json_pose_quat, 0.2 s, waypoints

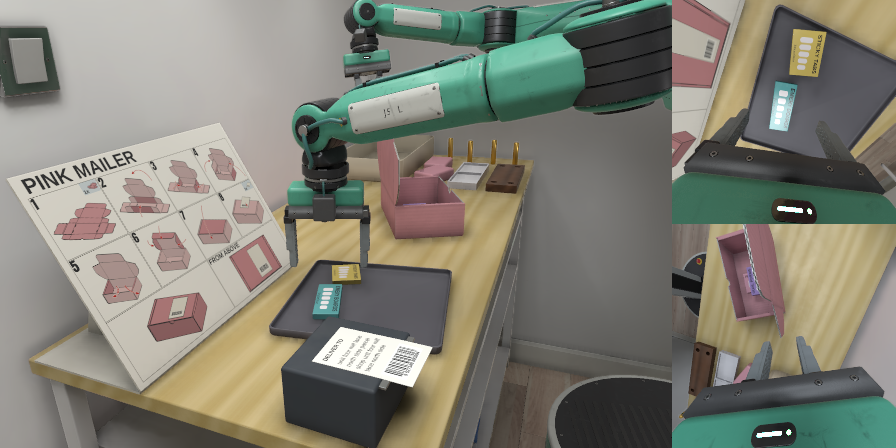R 751 -178 251, -14 23 -96, 96 27 -8, 36. L 731 383 82, 1 -1 -100, -99 -14 -1, 99. Base. Camera 545 1101 407, 22 -91 -34, -97 -22 -4
{"right": {"position": [0.751, -0.178, 0.251], "rotation": [0.126, -0.602, -0.787, -0.048], "gripper": 0.036}, "left": {"position": [0.731, 0.383, 0.082], "rotation": [0.000, -0.756, 0.655, -0.007], "gripper": 0.099}, "base": [0.000, 0.000, 0.000]}

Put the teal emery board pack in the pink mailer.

{"right": {"position": [0.751, -0.179, 0.251]}, "left": {"position": [0.731, 0.383, 0.083], "rotation": [0.001, -0.756, 0.654, -0.007]}}
